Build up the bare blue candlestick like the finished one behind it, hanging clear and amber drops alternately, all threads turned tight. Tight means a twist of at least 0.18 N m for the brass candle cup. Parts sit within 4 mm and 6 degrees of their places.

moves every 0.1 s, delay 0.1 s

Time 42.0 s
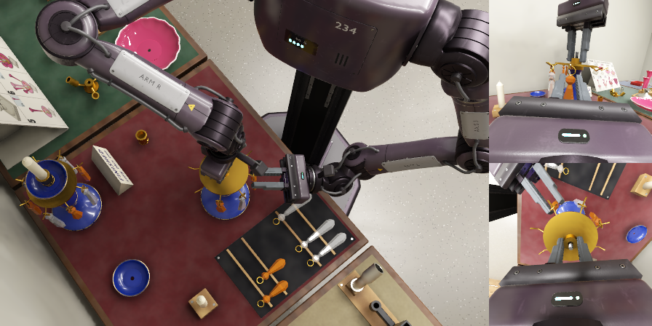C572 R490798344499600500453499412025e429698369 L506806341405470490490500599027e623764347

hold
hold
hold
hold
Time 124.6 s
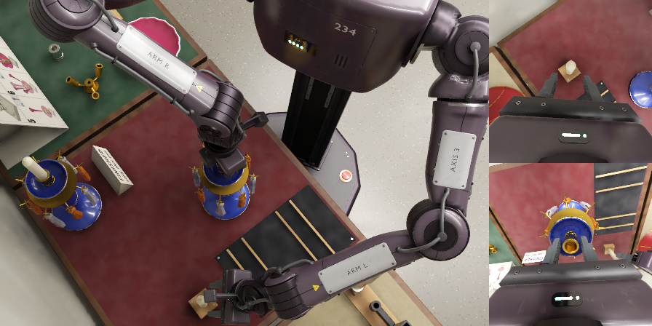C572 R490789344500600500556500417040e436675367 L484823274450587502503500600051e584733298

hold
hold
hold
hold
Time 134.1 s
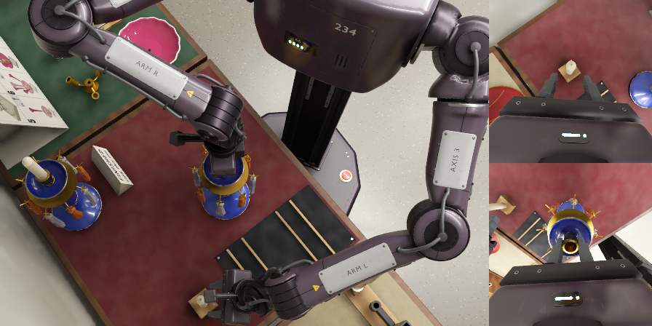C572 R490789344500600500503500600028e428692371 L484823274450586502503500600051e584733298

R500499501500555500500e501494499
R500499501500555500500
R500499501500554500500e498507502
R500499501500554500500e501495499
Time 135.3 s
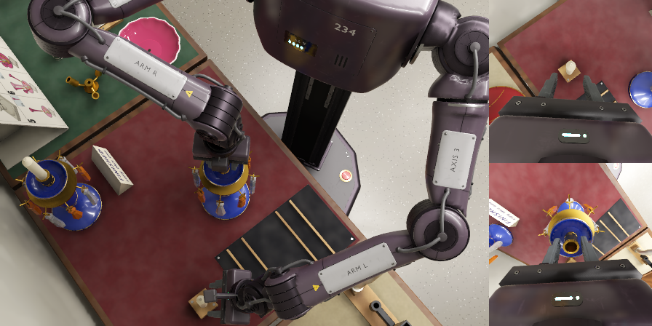C572 R489789344500600500600500491040e428693372 L484823274450587502503500600051e584733298

hold
hold
R501499501500478500500e502494498
R501499501500455500500
R501499501500448500500
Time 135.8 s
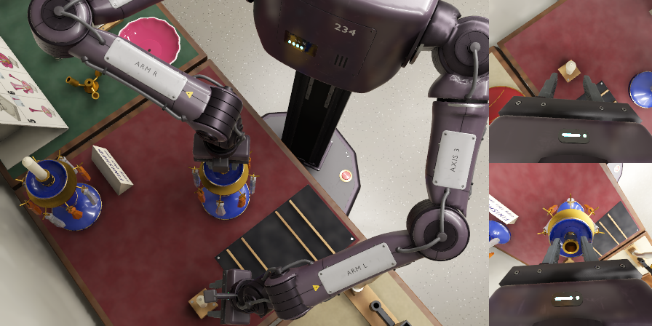C572 R490789344500600500600500504040e428692371 L484823274450587502503500600051e584733298

R501500501500448500500e502492498
R501499501500447500500
R501499501500447500500
R501499501500448500500e503491498
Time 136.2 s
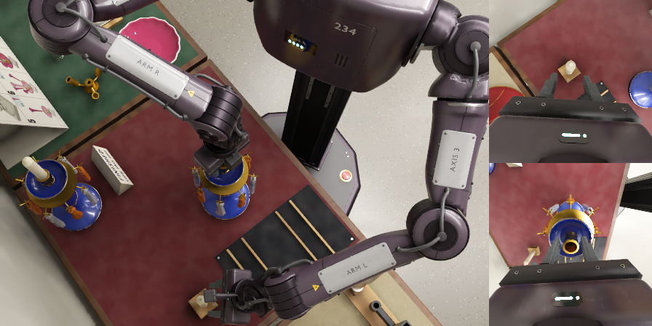C572 R490789344500600500566500575040e429688370 L484823274450587502503500600051e583733298

R501499501500448500500
R501499501500448500500e503490498
R501500501499447500500
R500500501499447500500
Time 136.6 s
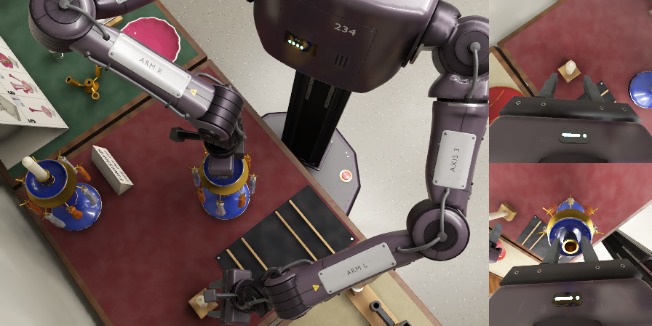C572 R490789344500600500493500600040e431685369 L484823274450587502503500600051e584733298

R500499501500448500500e504490498
R500499501500448500500
R501499501500447500500
R501500501500447500500e506490497
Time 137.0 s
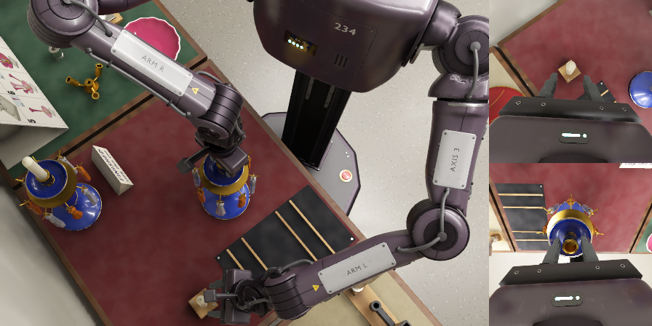C572 R489789344500600500423500564040e432680369 L484823274450587502503500600051e584733298

R501500501500448500500 L500501501
R501499501500448500500 L494511501
R501499501500447500500 L488522501
R500499501500448500500e499500500 L485526502
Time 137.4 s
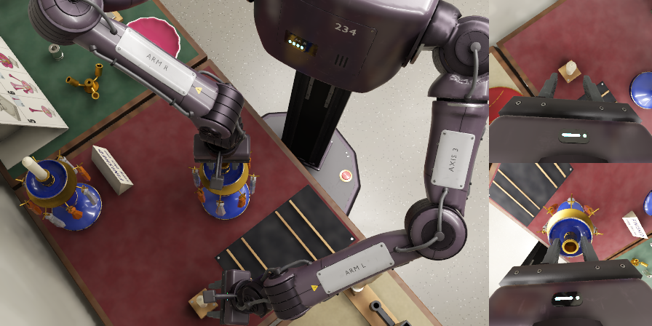C572 R490789344500600500401500490040e435676367 L483826274450586502503500600051e581734299

R500500501500448500500 L486525501
R500500501500448500500e499501500 L489520501
R501499501500447500500e498501501 L493513501
R502499502500447500500 L497506502
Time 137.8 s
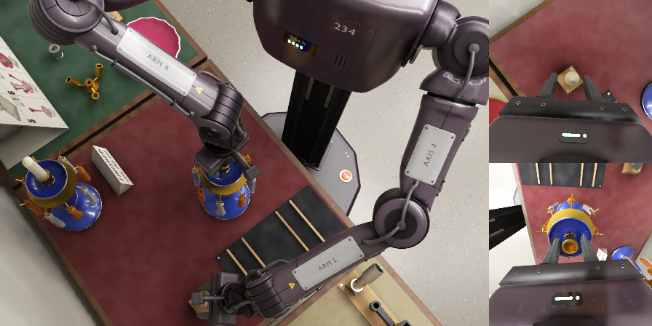C572 R489789343500600500438500422040e435676367 L476837274450587502503500600051e569738305

R502499501500451500500e500498500
R501499501500470500500
R501500501500490500500
hold
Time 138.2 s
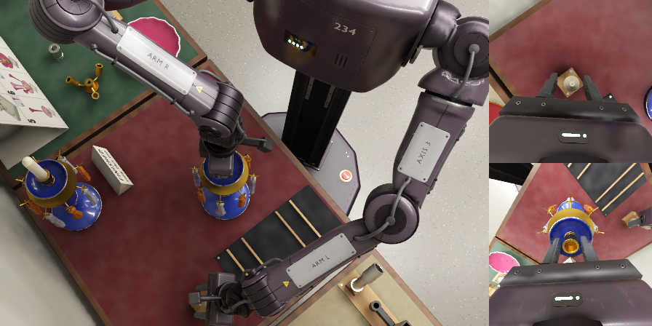C572 R490789344500600500499500400040e435675367 L475838275450587502503500600051e566739306

R501500501500500500460 L501499501500500499460
L501499501500500499460
R501499501 L501498501500500500460
hold
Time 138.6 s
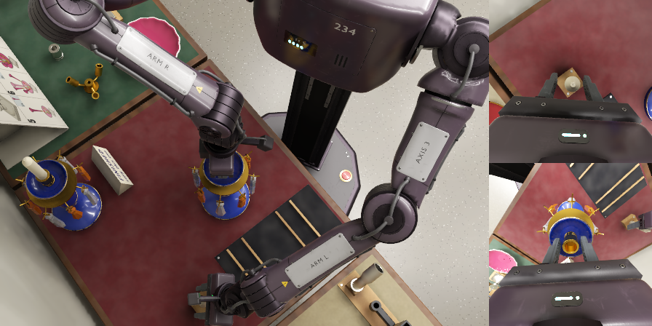C572 R490789344500600500501500400040e435675367 L475839274451587502503500600051e565738306

L502498502500500500460
L502499502500500500471
hold
hold
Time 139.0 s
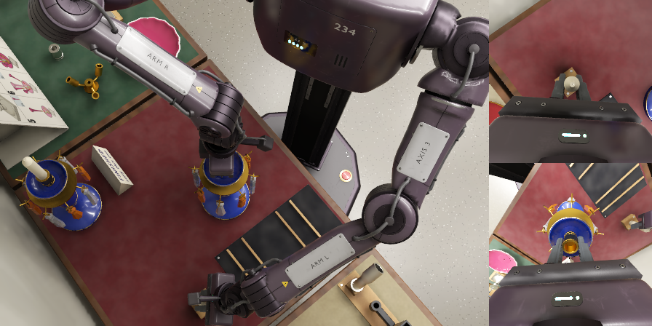C572 R490789344500600500501500400027e435675367 L475838274451587502503500600019e566738306

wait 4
L502499502
hold
hold
R501499501500521500500
R501500501500542500500
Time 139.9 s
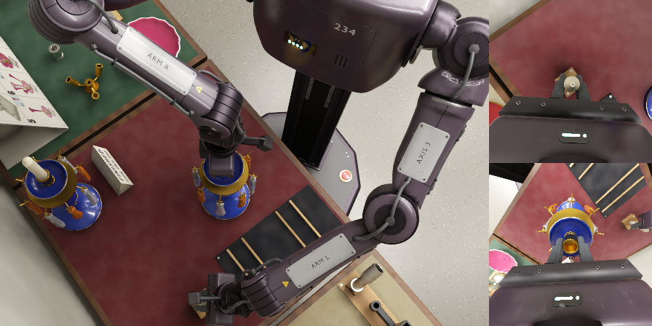C572 R490789344500600500500500400027e435675367 L475838275450587502503500600019e566738306

R501500501500549500500
R501500501500549500500 L502496502
R501500501500550500500 L502483502
R501500501500550500500e496508502 L503467502
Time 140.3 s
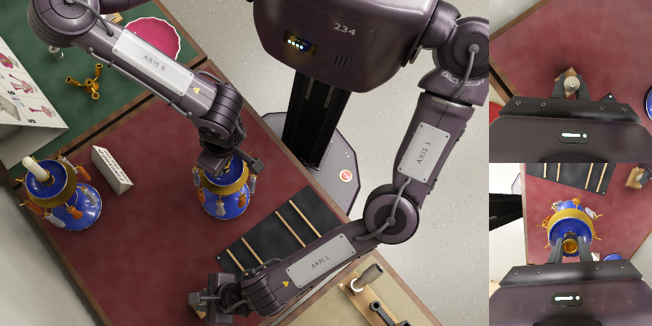C572 R490789344500600500437500422027e433680368 L475838275450587502503500600019e567738306

R501500501500549500500 L505456505500501500500
R501500501500550500500 L509452508500502500500
R501500501500550500500 L516455515500505500500
R501500501500549500500e496508502 L524462523500507500500
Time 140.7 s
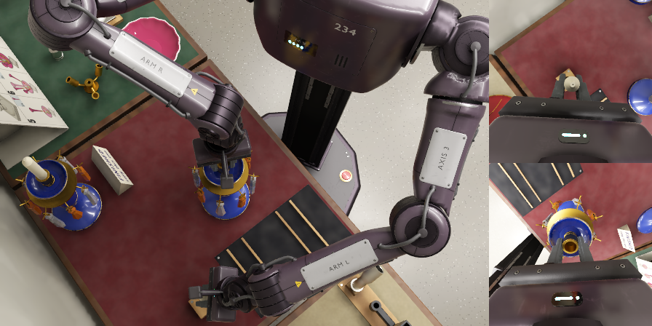C572 R490789344500600500401500487027e431684369 L477821276451587502504500600019e578732299

R501500501500549500500 L529467528500507501500
R500500501500550500500 L532470530501508501500
R500500501500550500500e497507502 L532472531501508500500
R500500501500550500500 L531471531500508499500
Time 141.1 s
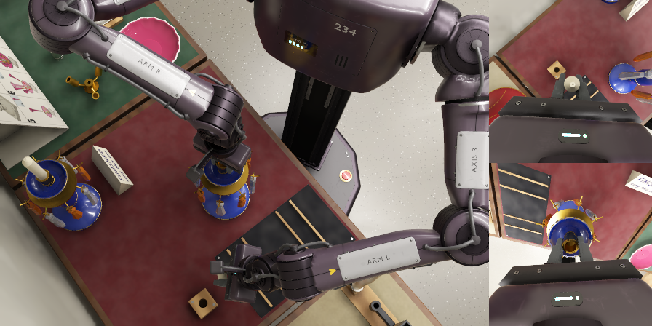C572 R490789344500600500419500558027e429688370 L489806287451587507515500599019e595726295

R500500501500550500500 L531471531500508500500
R500500501500550500500 L531472530501508500500
R500500501500550500500e499507501 L532472531501508500500
R500500501500548500500 L531471531500508500500
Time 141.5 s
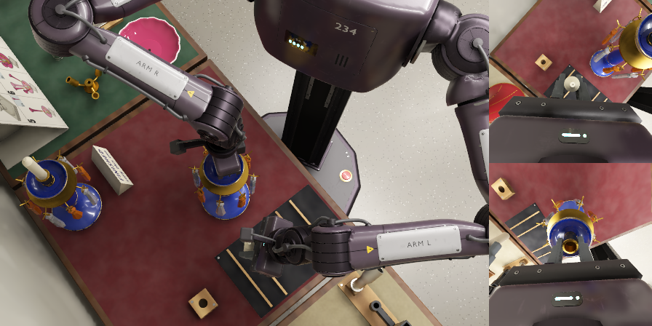C572 R490789344500600500482500598027e428692371 L503794300452587513526500596019e610720295

R500500501500542500500e500503500 L531471531500509500500
R500500501500536500500e503493497 L531472531501509499500
R500500501500534500500 L531472530501508499500
R500500501500533500500 L529471528501508500500
